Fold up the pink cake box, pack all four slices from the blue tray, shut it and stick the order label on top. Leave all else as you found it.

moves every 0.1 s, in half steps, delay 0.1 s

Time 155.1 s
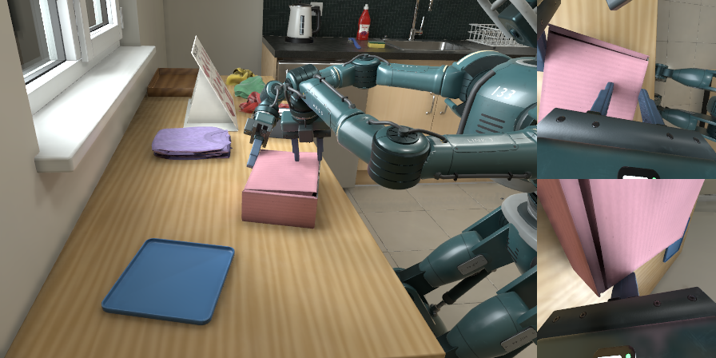C526 R495606495476569431510431428000e575558564 L530597489515594530599489487045e555560407

R497448562504512498500 L499480508505500510500
R516434569505516492500 L505480514512502525500
R541444557502530478500 L505486514515502533500
R560466543499546464500 L503490516513502531500
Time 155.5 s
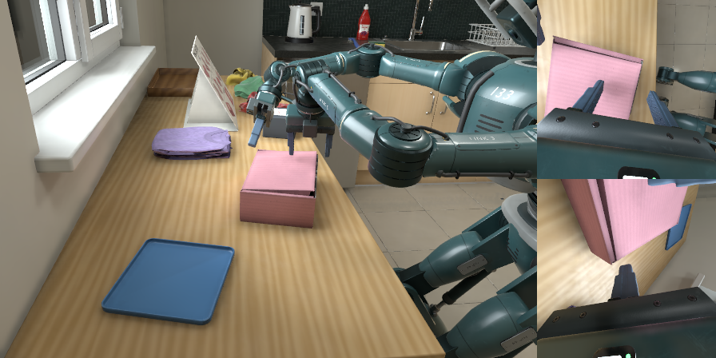C526 R498594509471573438493434426000e582548573 L531594492500593536599505486076e555558402

R573478536494556458500 L503494510508502519500
R577480531492560457500
R576488522492562455500
R573496510492562455500e542452518
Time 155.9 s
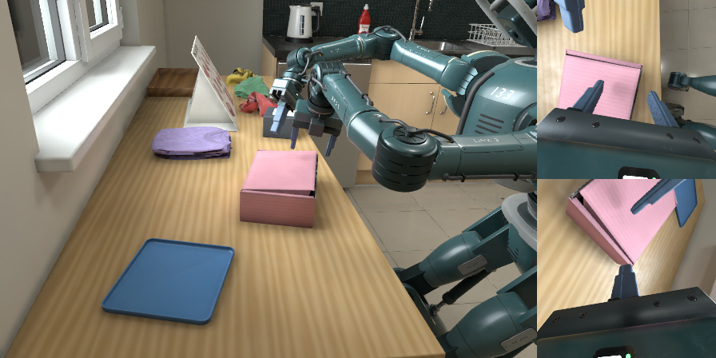C526 R514590516471580447442441444000e594537583 L531593493493592539598514486076e555558400

R565506490492562457500e526450502
R558516475494564458500e511454489
R555522465494566458500e501470486
R553522465494564458500e495488490
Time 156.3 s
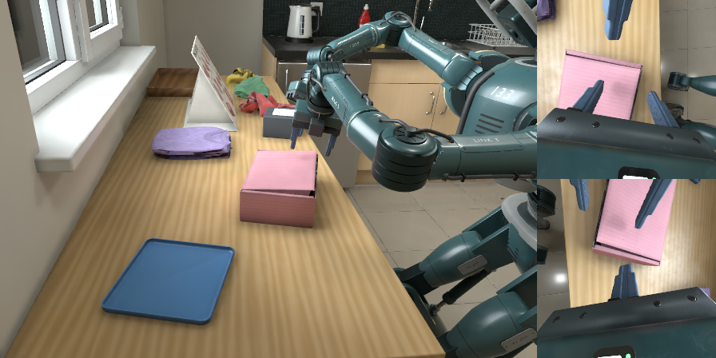C526 R526592513473586456411461478000e598529583 L531593493493592539598514486076e555558400

R546520472495554466500e493490489
R534514479496540474500
R517506488497522486500
hold
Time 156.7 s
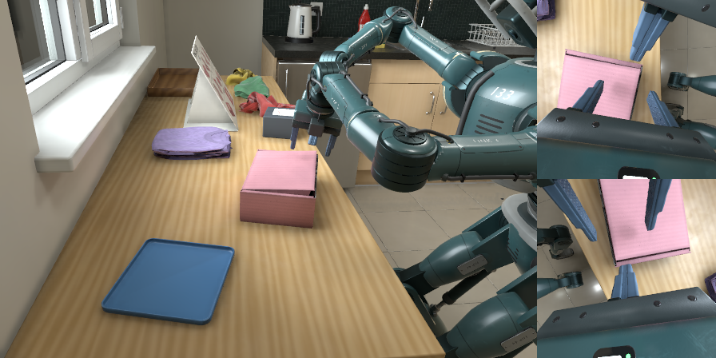C526 R535596507478590462403482514000e597525580 L531593493493592539598514486076e555558400

R500500500
hold
R500502500
R494508499 L496502500500498502500
R488514497500498500500 L490506501500498504500
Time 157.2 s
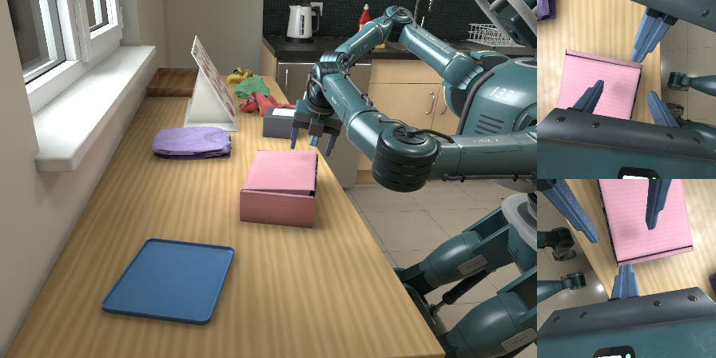C526 R535596507479590462403483514000e597525580 L531593493493592539598514486076e555558400

R486518497 L486512499500498504500
R488520499 L486516499500498504500
R494518499 L490516501
R498516500 L494512501
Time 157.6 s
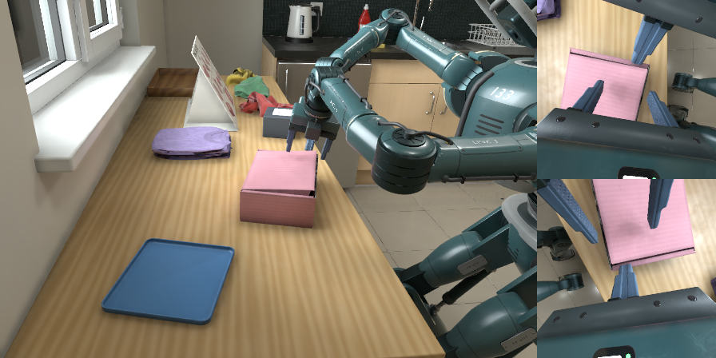C526 R532600506479590461402483513000e594527579 L528596493489591539598517487076e556560400

R500514500 L492506501
R500516502 L488504501
R500516502 L486504503
L486502503
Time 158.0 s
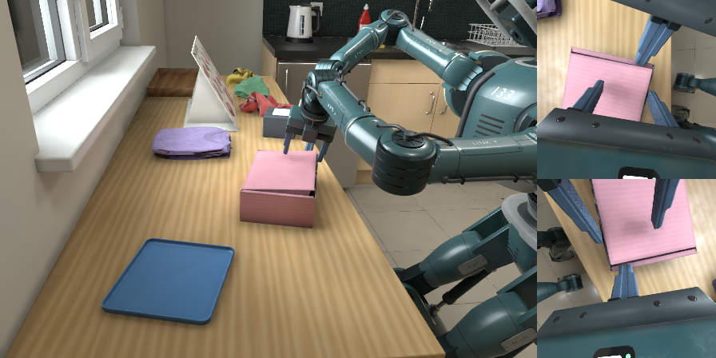C526 R532601506478589461403482513000e594528579 L526597493489592539598517487077e555560401

hold
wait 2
R500520502 L494502501
R500524502 L492502501
R500526502
